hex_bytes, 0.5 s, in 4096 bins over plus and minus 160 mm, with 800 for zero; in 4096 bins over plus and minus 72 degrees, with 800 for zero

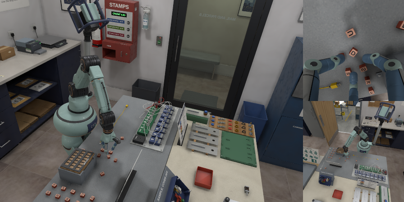R -197 1065 1086, 0 100 0, -92 0 -40, 40, tips 0 -28 146, 25 14 147, -24 14 147. Base. Camera 2023, 4 53 85, 100 -8 0

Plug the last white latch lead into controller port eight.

80480C88780A7FD806B79800800800800800800800800800800800800
